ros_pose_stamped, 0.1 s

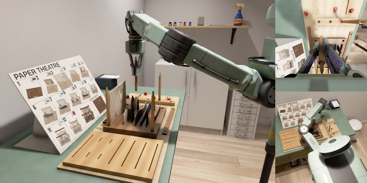R 742 -148 1008, 0 0 -100, -100 0 0, 9. Base. Camera 466 799 1229, 26 -92 -31, -96 -27 0
pose: {position: {x: 0.7417, y: -0.1477, z: 1.0079}, orientation: {x: 0.707, y: -0.708, z: -0.001, w: 0.002}}
gripper: {position: 0.0092}
base: {forward: 0.0000, left: 0.0000, turn_left: 0.000}

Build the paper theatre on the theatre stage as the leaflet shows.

pose: {position: {x: 0.7669, y: -0.1161, z: 1.0190}, orientation: {x: 0.707, y: -0.708, z: -0.001, w: 0.000}}
gripper: {position: 0.0064}
